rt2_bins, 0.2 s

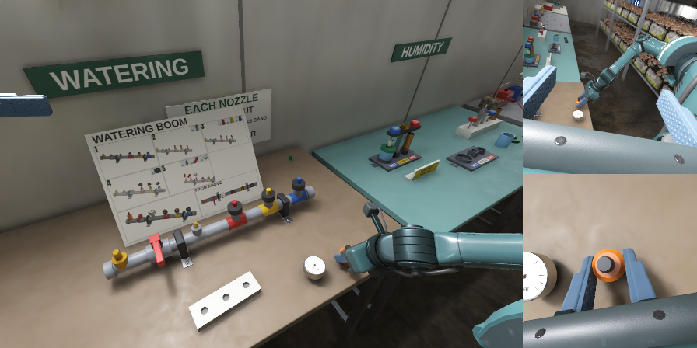R 399 -322 30, 55 9 -83, 15 -99 -1, 30. L 362 141 449, -8 -99 -7, -100 8 0, 110. Base. Camera 113 -24 549, 77 -22 -60, -28 -96 0

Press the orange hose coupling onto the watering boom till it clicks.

0 130 137 152 128 128 135 255 128 128 128 128 128 128 0 128 128 128
